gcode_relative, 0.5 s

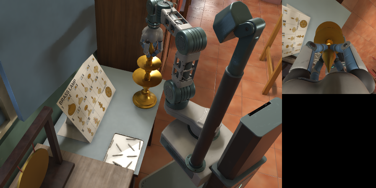R 501 25 365, 0 0 -100, -90 -43 0, 17, tips 0 -18 157, 18 0 157, 0 18 157, -19 0 157. Base. Camera -376 748 1217, 55 -43 -72, -56 -83 7

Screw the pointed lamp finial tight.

G91 G1 X0.2 Y-0.1 Z-0.4 A0.0 B-0.1 C18.9 S28.4
M100 (thumb) 0.0 -22.2 8.8
M100 (index) 28.3 0.0 12.9
M100 (middle) 0.0 31.3 15.1
M100 (ring) -29.8 0.0 13.8
